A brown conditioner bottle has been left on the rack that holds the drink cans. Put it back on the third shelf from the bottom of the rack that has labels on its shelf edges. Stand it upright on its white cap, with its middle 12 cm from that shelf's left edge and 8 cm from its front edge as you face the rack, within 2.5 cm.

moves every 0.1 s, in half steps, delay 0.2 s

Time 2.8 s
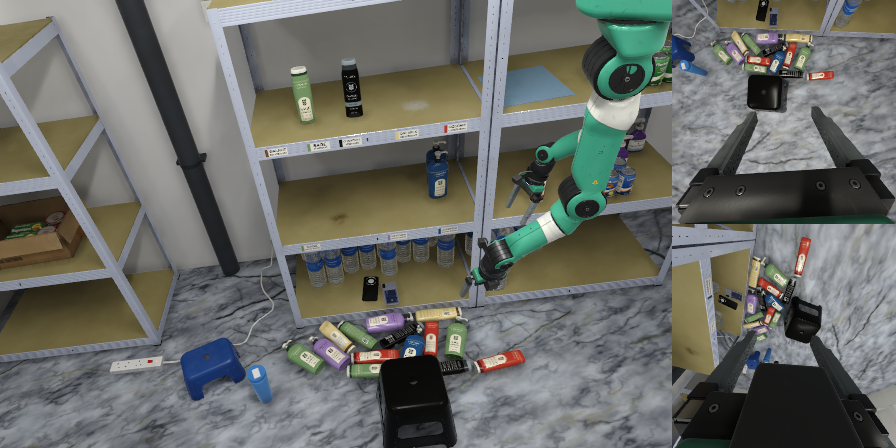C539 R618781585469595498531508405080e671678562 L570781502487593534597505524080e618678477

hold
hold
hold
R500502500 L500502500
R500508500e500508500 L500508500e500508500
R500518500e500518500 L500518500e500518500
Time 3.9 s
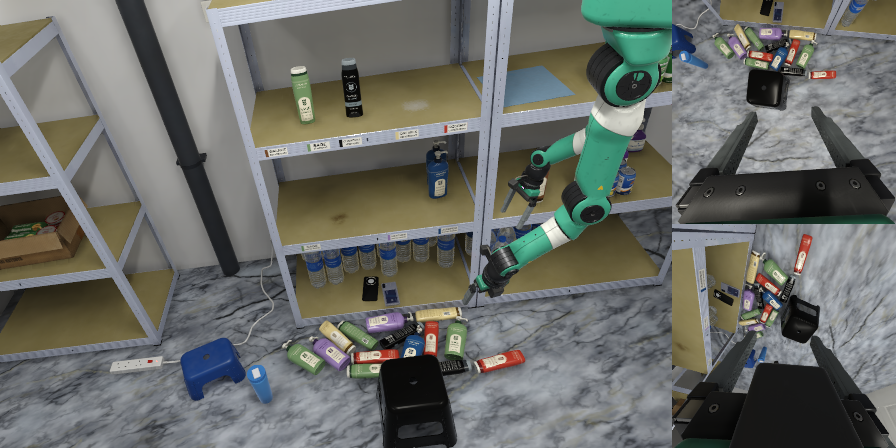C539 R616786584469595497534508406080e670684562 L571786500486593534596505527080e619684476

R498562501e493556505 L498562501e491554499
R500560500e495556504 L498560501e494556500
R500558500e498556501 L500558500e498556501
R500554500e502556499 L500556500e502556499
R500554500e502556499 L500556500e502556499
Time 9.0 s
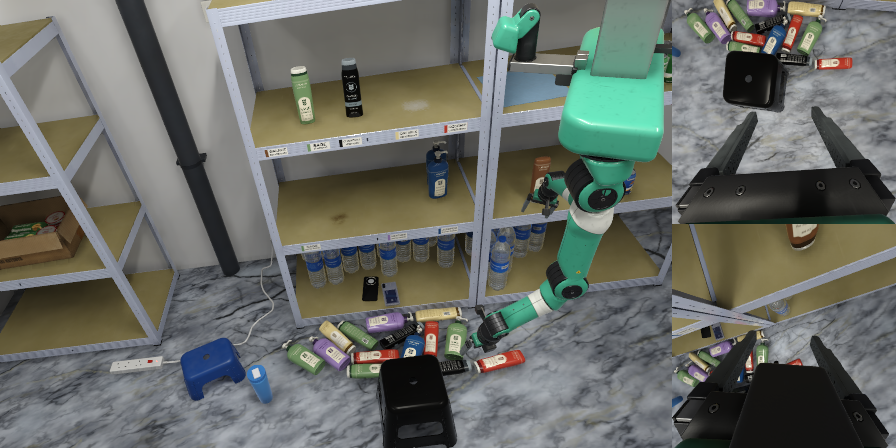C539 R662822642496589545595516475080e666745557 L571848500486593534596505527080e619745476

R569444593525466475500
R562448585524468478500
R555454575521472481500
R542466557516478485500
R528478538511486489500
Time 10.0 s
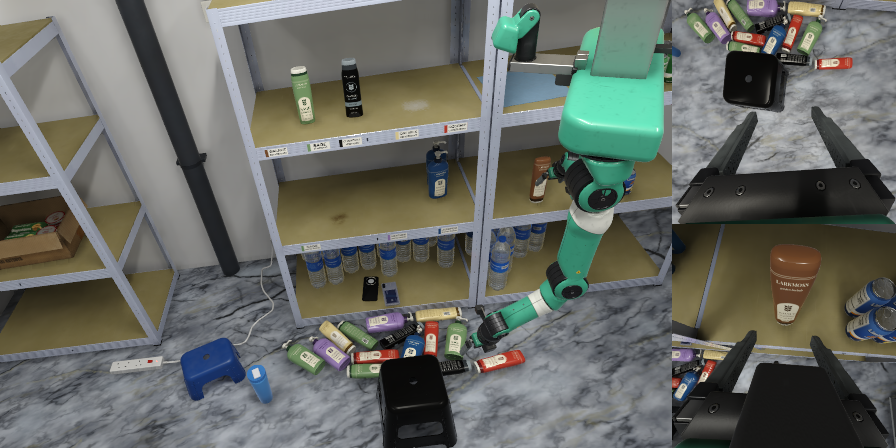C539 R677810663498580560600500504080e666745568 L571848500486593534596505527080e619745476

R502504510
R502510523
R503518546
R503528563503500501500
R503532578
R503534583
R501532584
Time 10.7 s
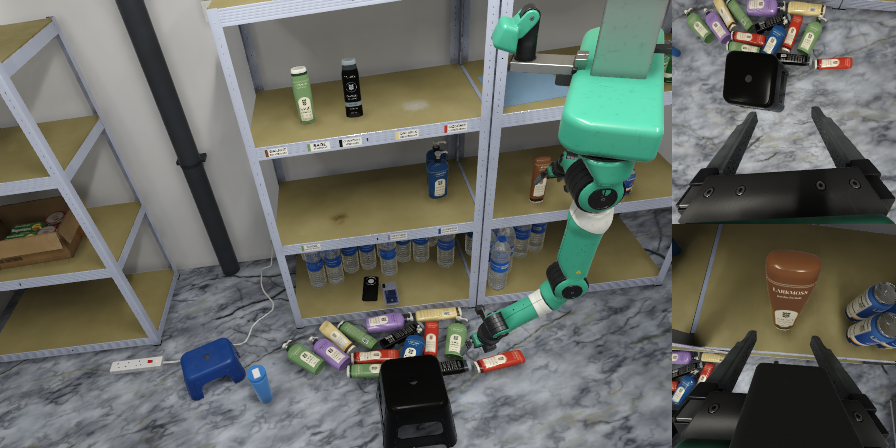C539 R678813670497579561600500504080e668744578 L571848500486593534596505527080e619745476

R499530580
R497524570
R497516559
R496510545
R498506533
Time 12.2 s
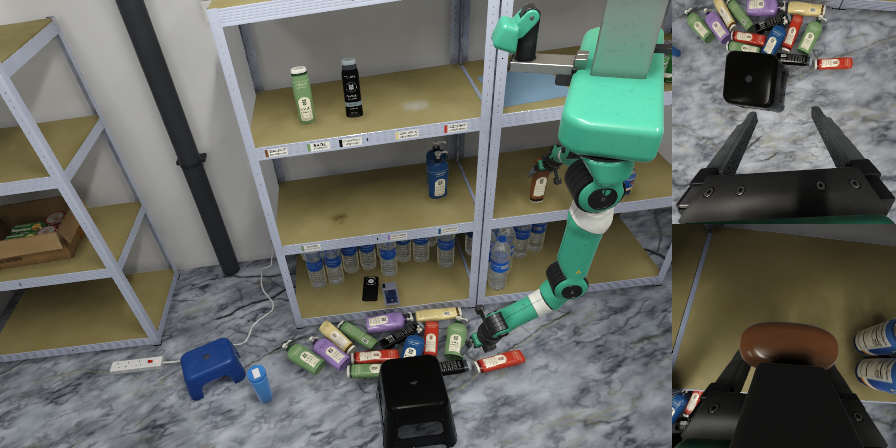C539 R677820692497579561600500504066e672732608 L571848500486593534596505527080e619745476

R500500500500500500490
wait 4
R500490500
R502480493
R503470471
R504470440
R506476405
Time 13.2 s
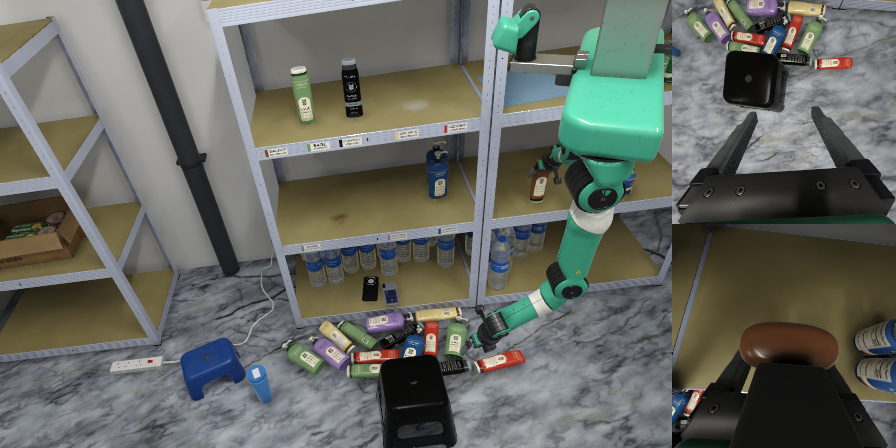C539 R677819691497579561600500504066e671735603 L571848500486593534596505527080e619745476

R504482380
R506490369
R505494367
R505498376
R503498389
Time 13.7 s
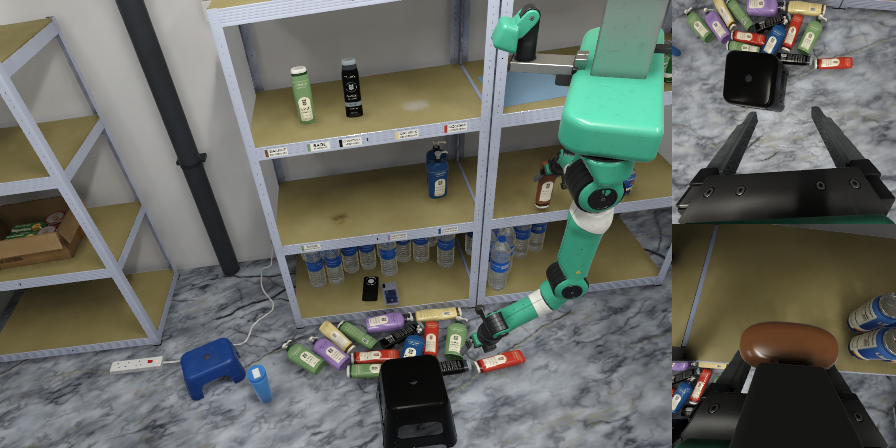C539 R679815671497579561600500504066e667744575 L571848500486593534596505527080e619745476

R503498415
R503498441
R502500467
hold
hold
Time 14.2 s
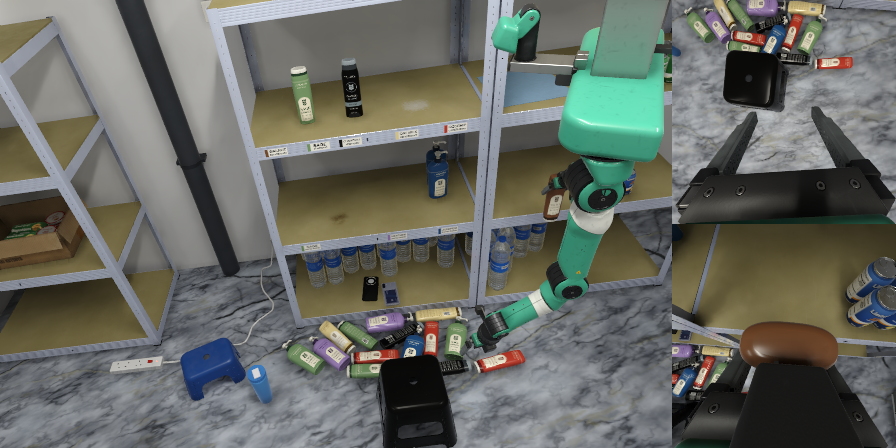C539 R679814651497579561600500504066e663745559 L571848500486593534596505527080e619745476

R500498500499500498500
hold
hold
hold
hold
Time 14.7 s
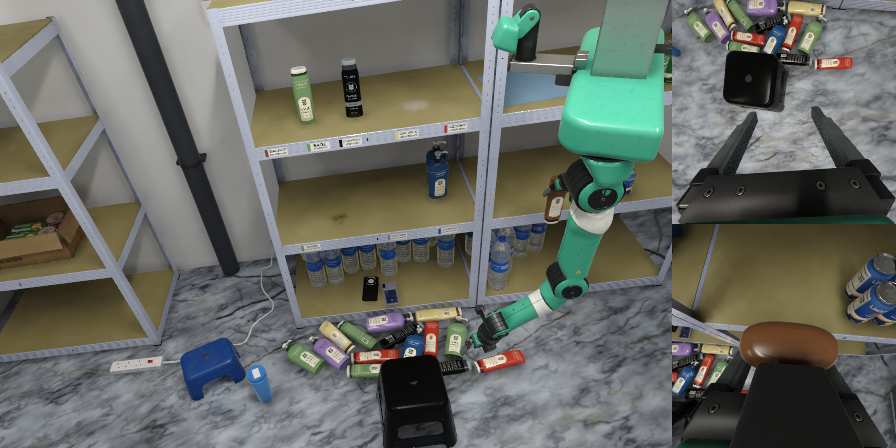C539 R679815651498579561600500504066e663745558 L571848500486593534596505527080e619745476

R501496502 L500498500
R501492502e500494500 L500494500e500494500
R501484502e500486500 L500486500e500486500
R500474500e500474500 L500476500e498474501
R500464500e500464500 L500464500e498464501
R500454500e500454500 L500454500e498454501
R500444500e499448498 L501446502e502448499
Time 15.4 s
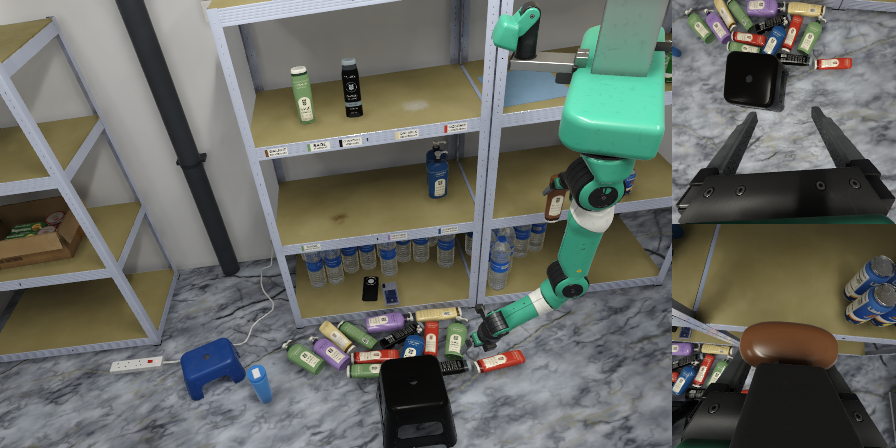C539 R679812651498579561600500504066e663741559 L571846500486593534596505527080e620742476

R500436500e499444496 L501438502e508446499
R500430500e499444496 L501432502e513444499
R502432499e499444496 L500434500e511444500
R502438499e499444498 L500440500e504444500
R500442500e499444498 L500444500e500444500
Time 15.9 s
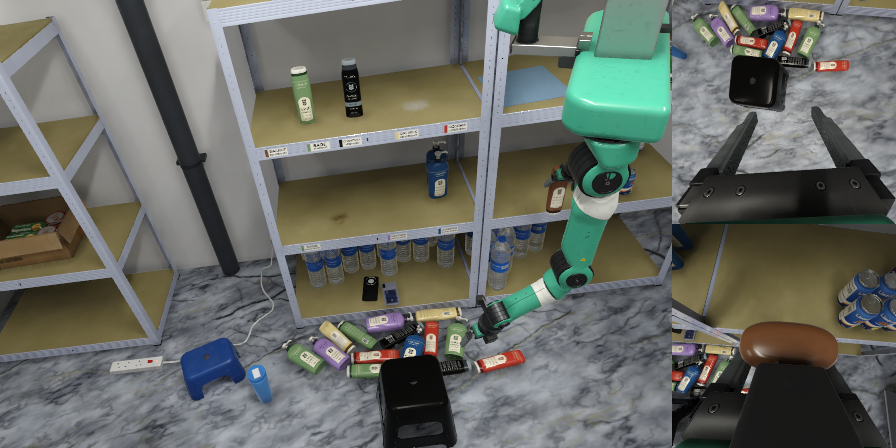C539 R679800651498579561600500504066e663731558 L571834500486593534596505526080e621731476

R500444500e500444500 L498444501e498444501
R500442500e500444500 L498444501e500444500
R500444500e500444500 L501446502e498444501
R500442500e500444500 L501444502e500444500
R500444500e500444500 L501446502e498444501
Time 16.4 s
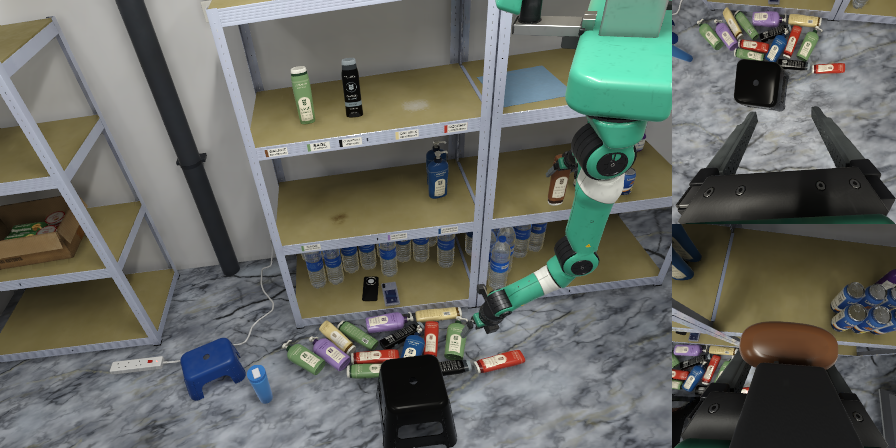C539 R679787651498579561600500504066e663719558 L571821500486593534596505527080e621720476

R500442500e500444500 L500442500e502444499
R500444500e500444500 L500444500e500444500
R500444500e500444500 L500446500e498444501
R500442500e500444500 L500444500e500444500
R500442500e500444500 L500444500e500444500
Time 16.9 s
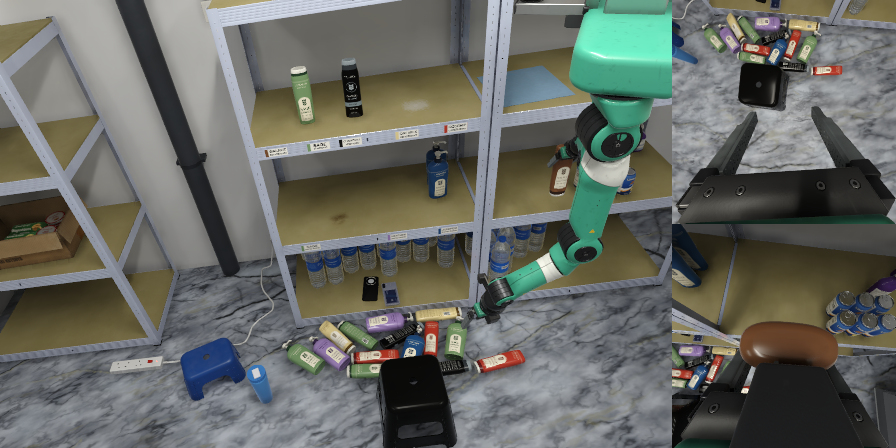C539 R679777651498579561600500504066e663708558 L571811500486593534596505527080e621708476

R500442500e500444500 L500444500e500444500
R500442500e500444500 L500444500e500444500
R500444500e500444500 L500446500e498444501
R500442500e500444500 L501444502e500444500
R500444500e500444500 L501446502e498444501
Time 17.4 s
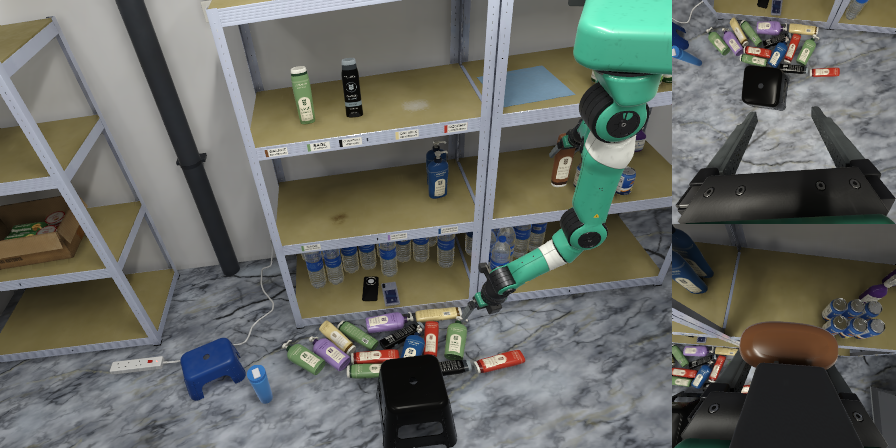C539 R679766651498579561600500504066e663697558 L571799500486593534596505527080e621697476

R501442502e500444500 L501444502e500444500
R500442500e500444500 L500444500e500444500
R500442500e500444500 L500444500e500444500
R500444500e500444500 L500446500e498444501
R500444500e500444500 L500444500e500444500
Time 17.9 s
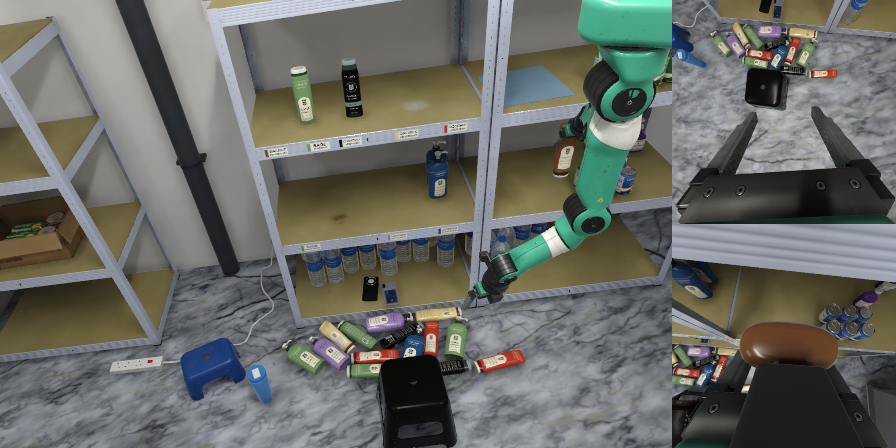C539 R679755651498579561600500504066e663685558 L571788500486593534596505527080e621686476

R500444500e500444500 L500444500e500444500
R500444500e500444500 L500444500e500444500
R500444500e500444500 L500446500e498444501
R500442500e500444500 L501444502e500444500
R500442500e500444500 L501444502e498444501
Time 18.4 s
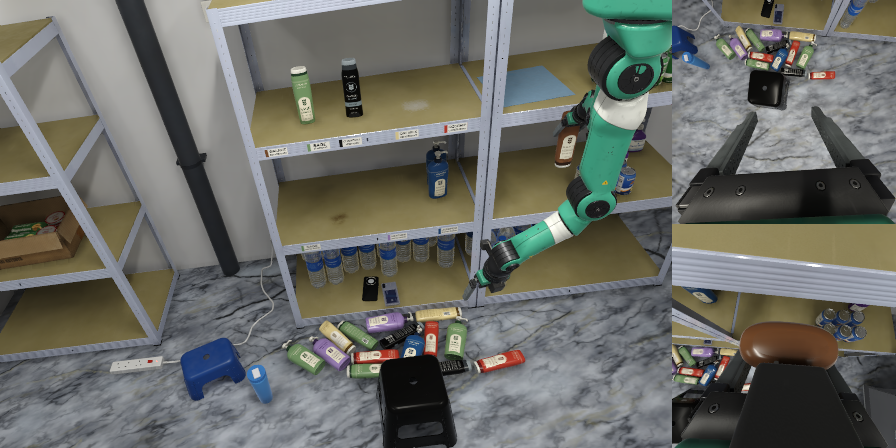C539 R679744651498579561600500504066e663674558 L571777500486593534596505527080e621674476

R503446501e501444502 L501448502e494444500
R502454499e501444504 L500456500e486444501
R500464500e501456504 L498466501e487454501
R500474500e501470502 L500476500e492470501
hold
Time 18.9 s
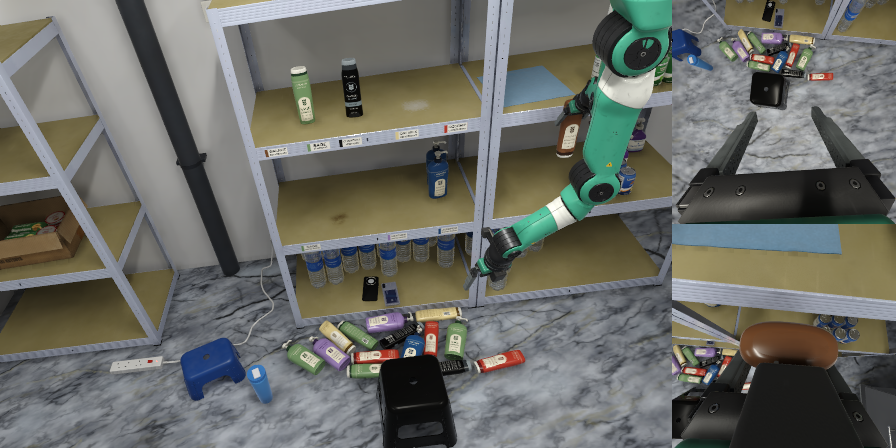C539 R679733651498579561600500504066e663663558 L571767500486593534596505527080e620663476

hold
hold
hold
B501501501
B503502501
B507505500
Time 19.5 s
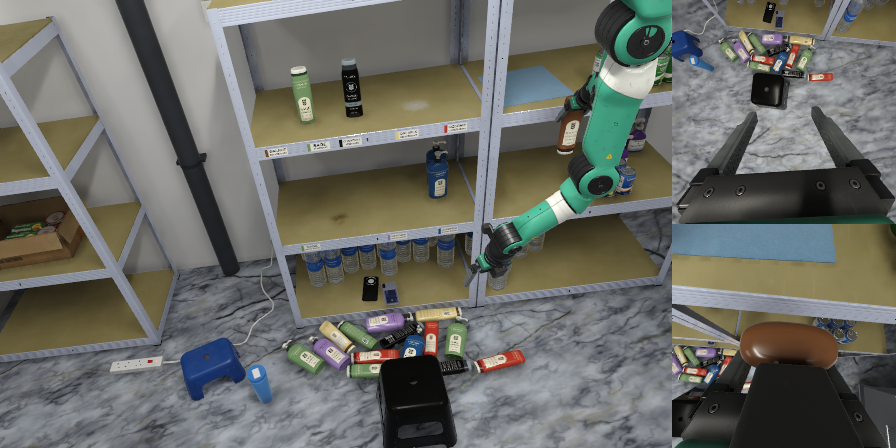C539 R679731651498579561600500504066e663661559 L571765500486593534596505527080e619662476

B512509500
B517512500
B521515500
B525518500
B529521500
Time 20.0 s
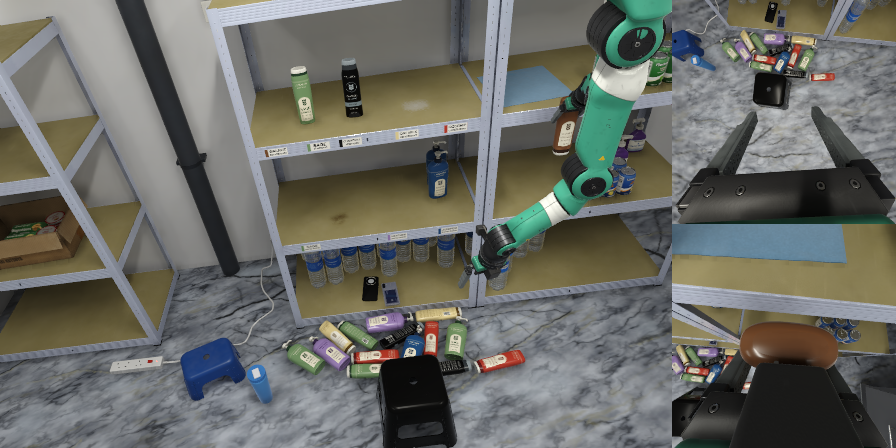C539 R671731649498579561600500504066e655661557 L563765498486593534596505527080e612661475

B533524500
B537526500
B541529500
B544532500
B547534500
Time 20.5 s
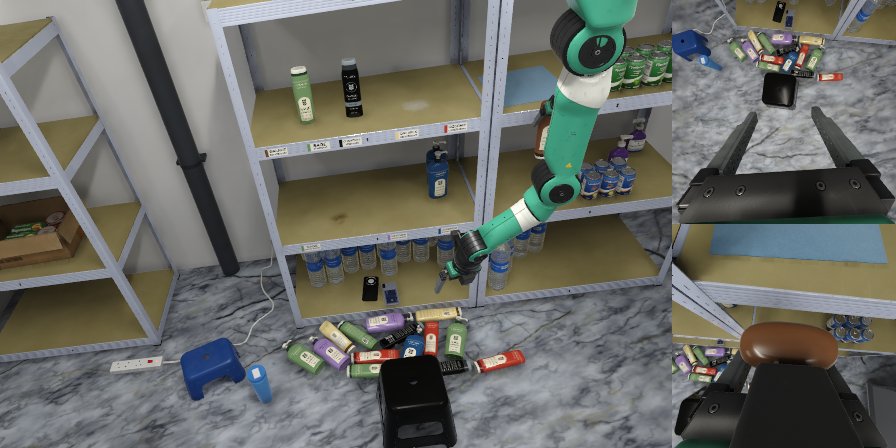C539 R653731646498579561600500504066e634661554 L545765495486593534596505527080e591661471

B550536501
B553538501
B555540500
B557541500
B559543500
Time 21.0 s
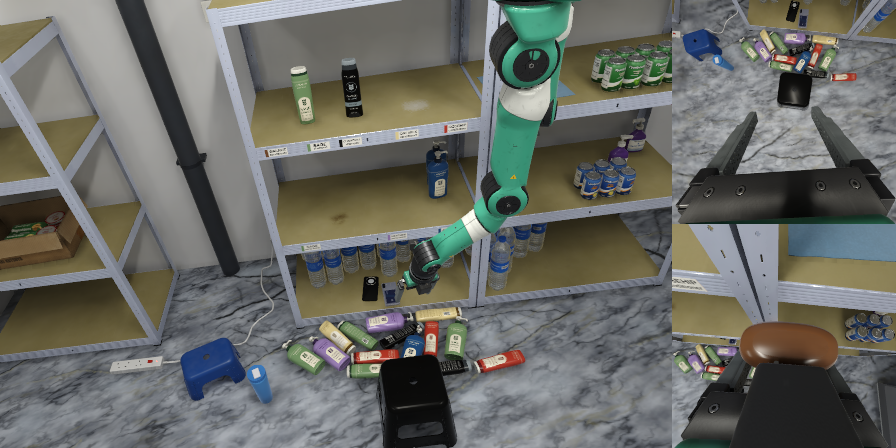C539 R619731640498579561600500504066e603661548 L511765489486593534596505527080e560661466

B561544501
B563545500
B564546500
B565547500
R500498500 B565547501
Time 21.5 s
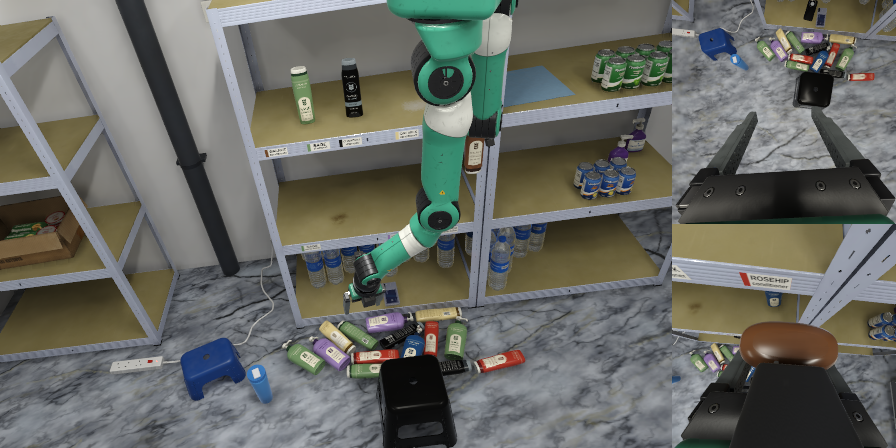C539 R581731634498579561600500504066e565661542 L473765483486593534596505527080e522661459

B565547501
B565547500
B565546500
B564546500
B563545501
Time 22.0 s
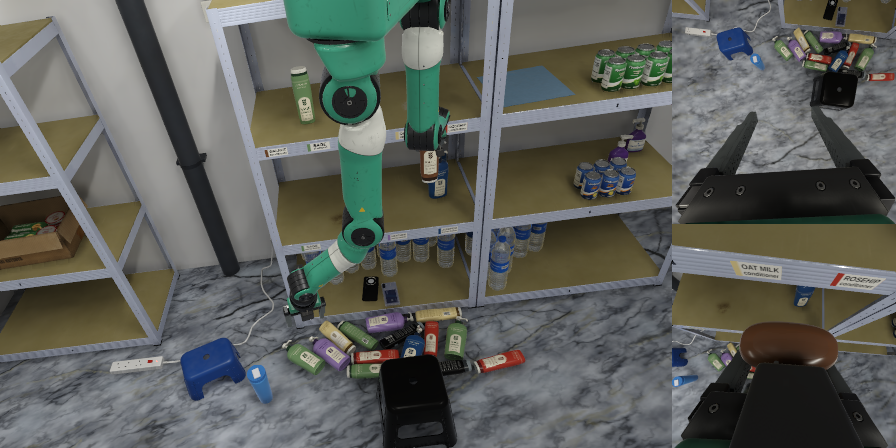C539 R545731627497579561600500505066e525661535 L437765476486593534596505527080e482661452

B562545500
B561543500
B558542500
B556540501
B554539501
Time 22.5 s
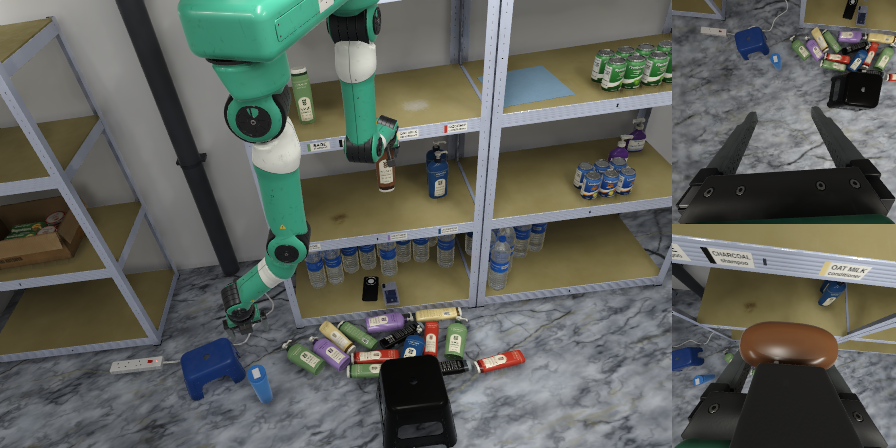C539 R506731621497579561600500505066e487661528 L398765469486593534596505527080e444661445

B551537500
B548535500
B545532500
B542530500
B538527500
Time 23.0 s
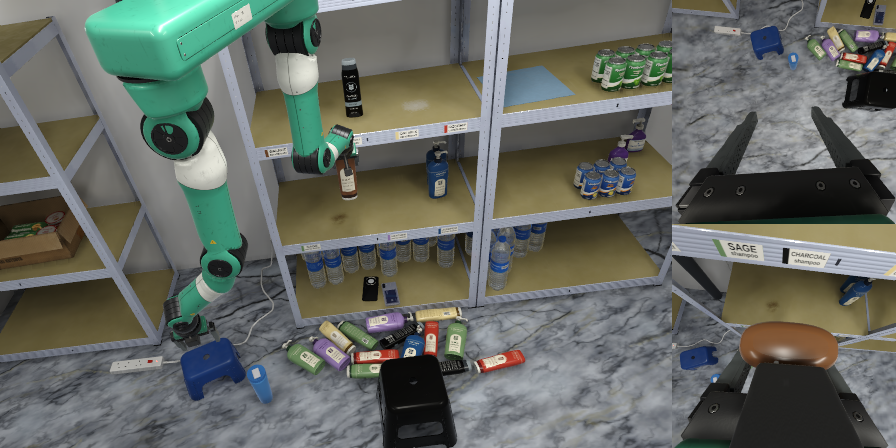C539 R474731615497579561600500505066e456661523 L367765464486593534596505527080e413661440

B534525500
B530522500
B527519500
B523516500
B518513500
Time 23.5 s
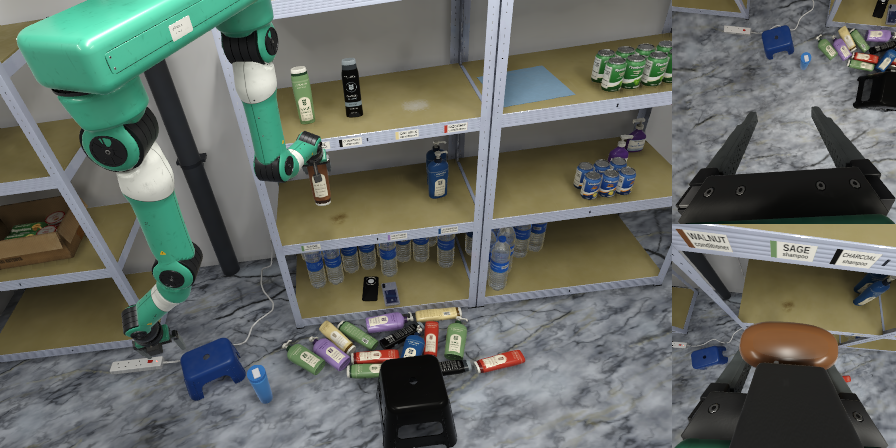C539 R452731611497579561600500505066e435661519 L345764460486593534596505527080e393661436

B513510500
B509507501
B505504501
hold
hold
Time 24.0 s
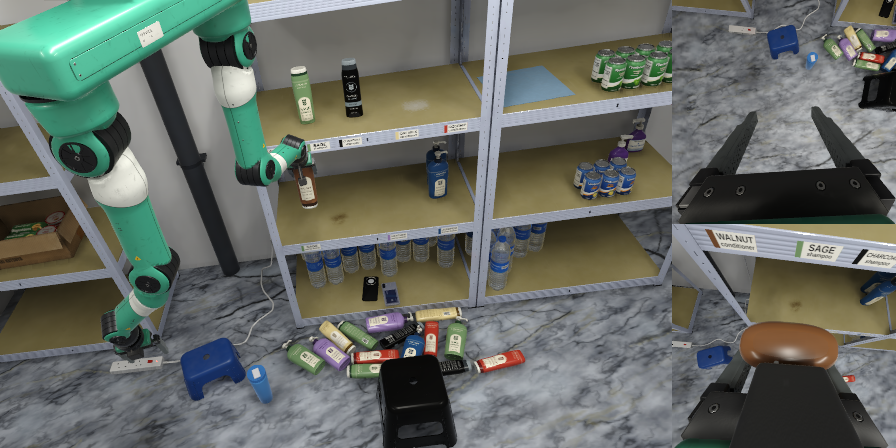C539 R443731610497579561600500505066e427661518 L336765458486593534596505527080e385661435

hold
hold
R496490506
R490478517500502500500
R477454535
R464432551503502501500
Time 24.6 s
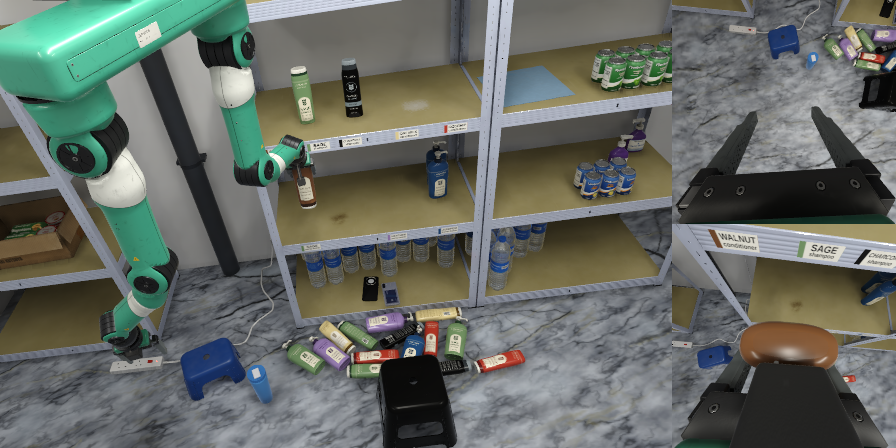C539 R443730610497579561600500505066e427661518 L336765458486593534596505527080e385661435

R451410562512500502500
R442394566520500503500
R436382566527498502500
R431378566530498501500
R431378570531498503500
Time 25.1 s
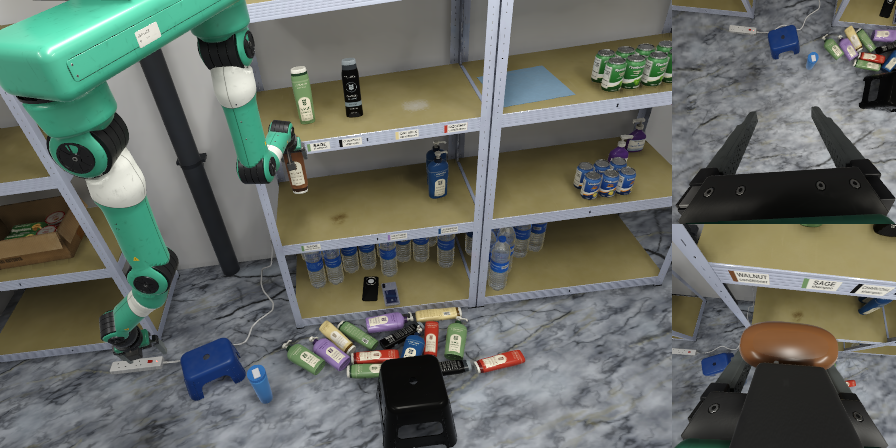C539 R435715621498576566600500504066e429661520 L336765458486593534596505527080e385661435

R433384576531500503500
R442402592525500503500
R452426612518500502500
R464456628
R476480636498500501500
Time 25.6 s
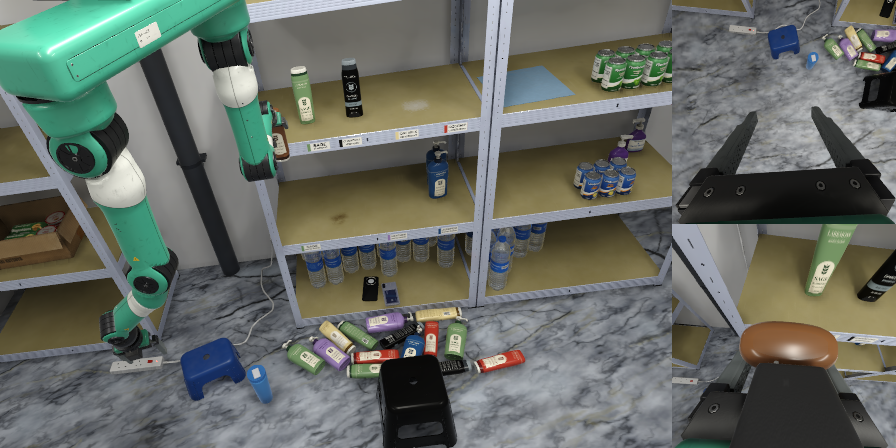C539 R422693636497561579600500504066e429661529 L336765458486593534596505527080e385661435

R488496632491500499500
R493502623485500500500
R496504605482500498500
R498506587480500499500
R497510570478500498500
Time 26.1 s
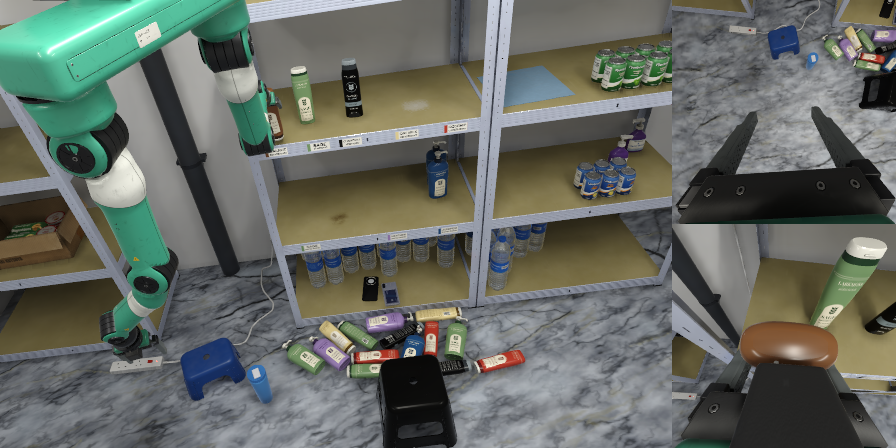C539 R417690662497563577600500504066e426654557 L336764458486593534596505527080e385661435

R499514556478500498500
R500518543478500498500
R501520534478500500500
R501520525483500500500
R501516519485500500500
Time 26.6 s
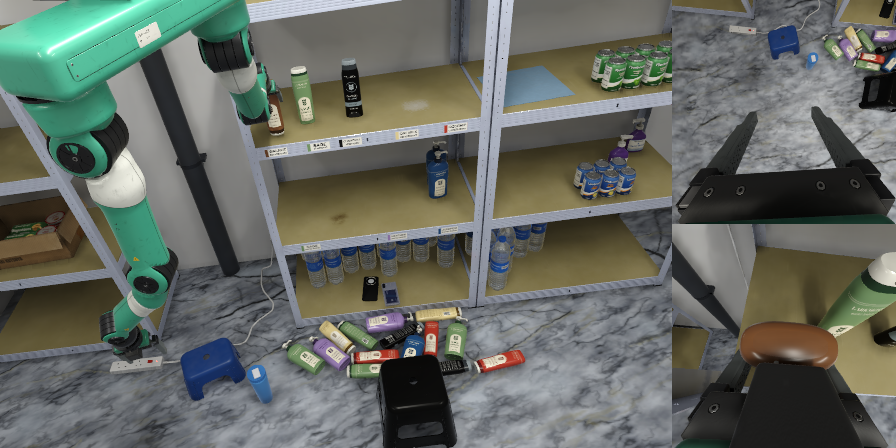C539 R417692676498574567600500504066e424642575 L336764458486593534596505527080e385661435

R502510510
R500506504
hold
hold
hold
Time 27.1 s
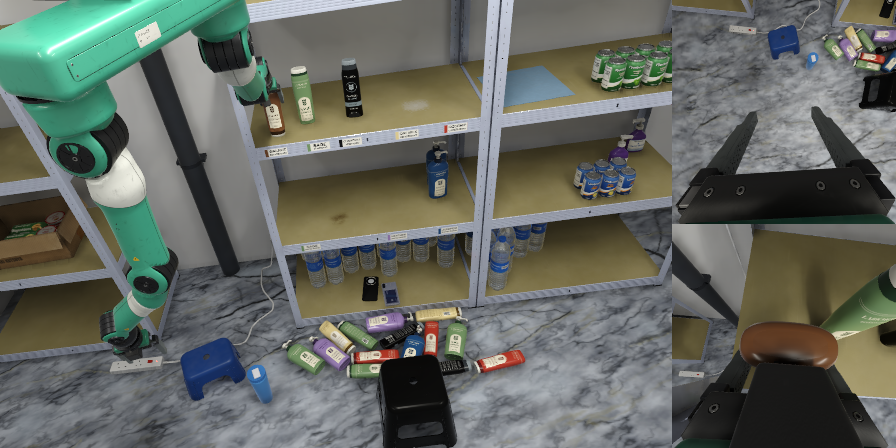C539 R417695679498579561600500504066e424636581 L336765458486593534596505527080e385661435

R502506499500500500514
hold
hold
hold
R500498500
R500498494503500501500
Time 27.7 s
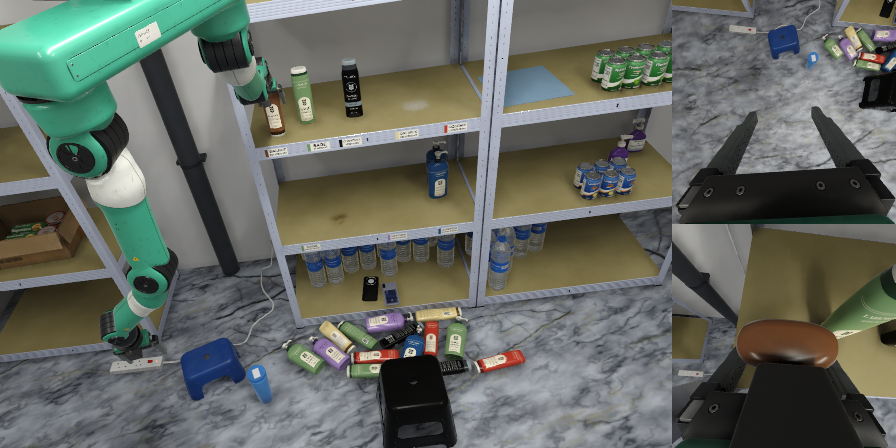C539 R417696679498579561600500504080e424636582 L336765458486593534596505527080e385662435

R499498486507498502500
R501498470513498501500
R502498452518500502500
R504496428524500501500
R505494403527500502500
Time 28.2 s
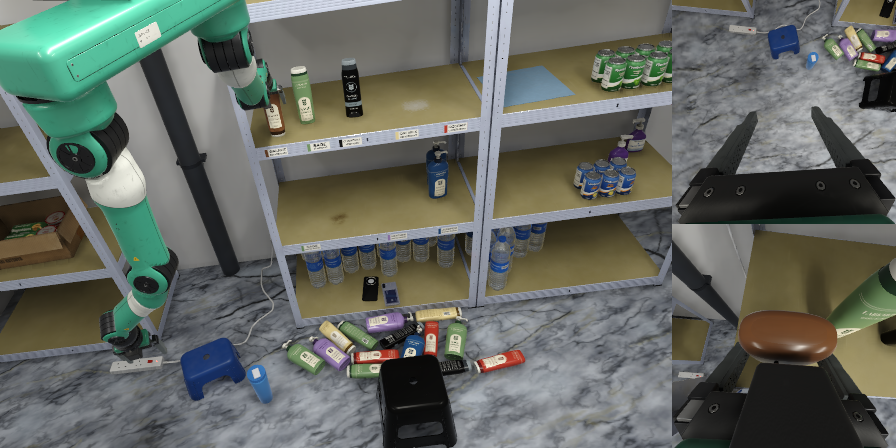C539 R417695675497575566600500504080e425643574 L336765458486593534596505527080e385661435

R506494386526500500500
R506492379522500502500
R505494386515500500500
R503494400512500502500
R502496424
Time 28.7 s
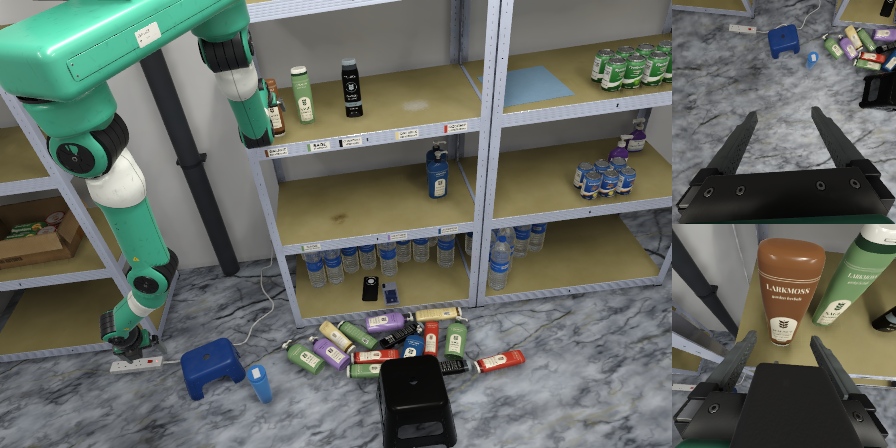C539 R418694656497565576600500504080e427658546 L336765458486593533596505527080e385661435

R503498447504500500500
R502500471
R501500487502500499500
hold
hold
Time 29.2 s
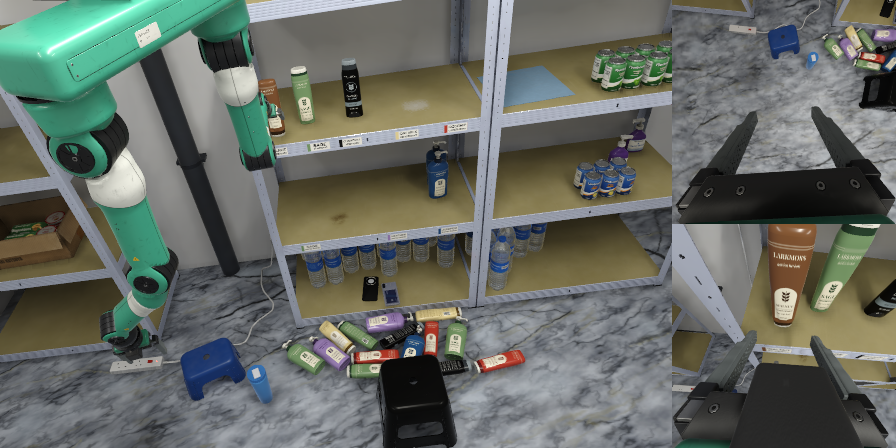C539 R418694643496562579600500504080e428661534 L336765458486593534596505527080e385661435

hold
hold
hold
hold
hold
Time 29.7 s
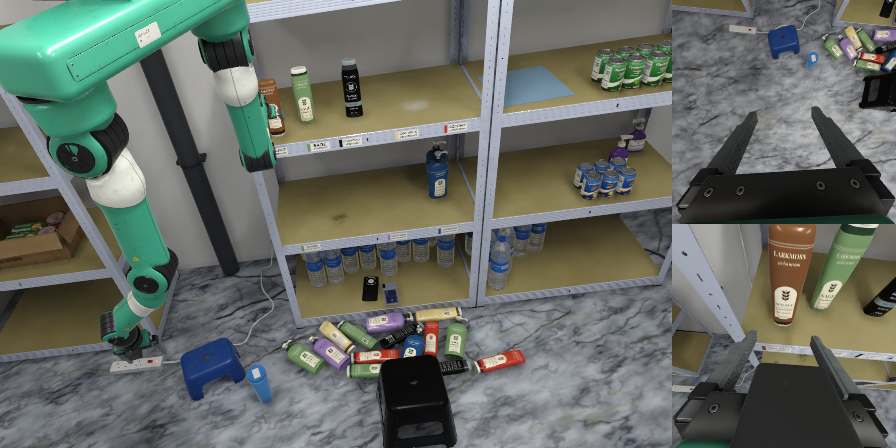C539 R419693643496561579600500504080e428661534 L336765458486593534596505527080e385661435

hold
hold
hold
hold
hold
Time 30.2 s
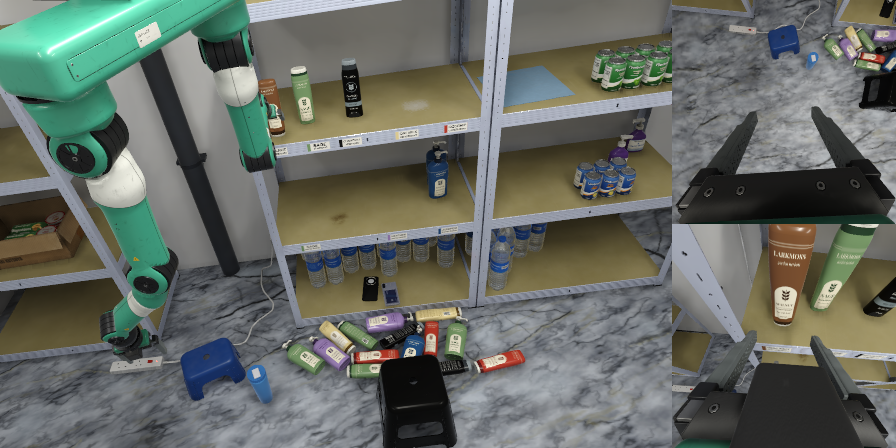C539 R419693643496561579600500504080e428661534 L336765458486593534596505527080e385661435

done
